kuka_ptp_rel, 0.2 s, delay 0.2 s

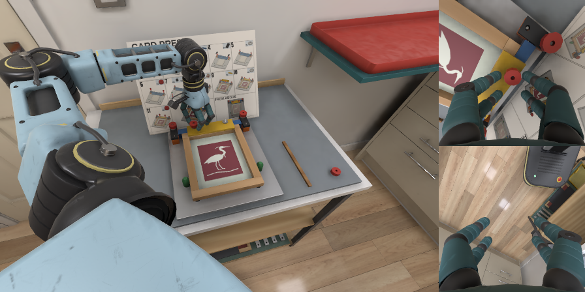R joints 142 91 -132 133 97 -98 -54, 336 -324 153, 0 0 -100, -13 99 0, 70, tips 19 -43 131, 19 43 131, -19 43 131, -19 -43 131. L joints 48 93 -53 107 -90 84 106, 390 462 82, 0 0 -100, -3 100 0, 32, tips 19 24 131, 19 -24 131, -19 -24 131, -19 24 131. Torso joints 638. Base. Head 46 50. Camera 105 56 534, 44 47 -77, 72 -69 0

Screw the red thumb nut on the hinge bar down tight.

R: PTP_REL {A1 0.12, A2 -0.05, A3 0.11, A4 -0.04, A5 0.18, A6 -0.14, A7 0.02}
R: GRIP(69.9)
L: PTP_REL {A1 2.96, A2 1.64, A3 -3.34, A4 0.96, A5 0.23, A6 -0.71, A7 22.24}
L: GRIP(31.9)
SET_torso({t1 -1.1})
